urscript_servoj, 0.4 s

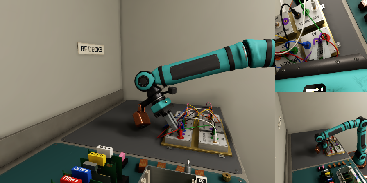R joints -4 10 97 8 109 12, 616 64 61, -58 10 -81, 14 99 2, 11. Base. Camera 520 740 342, 35 -92 -19, -93 -35 -1
servoj([-0.0612, 0.1688, 1.6880, 0.1426, 1.8984, 0.2033])
rq_move(230)
set_base([0.000, 0.000, 0.0000])

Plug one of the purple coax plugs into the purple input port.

servoj([-0.0490, 0.1607, 1.6963, 0.1372, 1.8976, 0.1923])
rq_move(254)
set_base([0.000, 0.000, 0.0002])
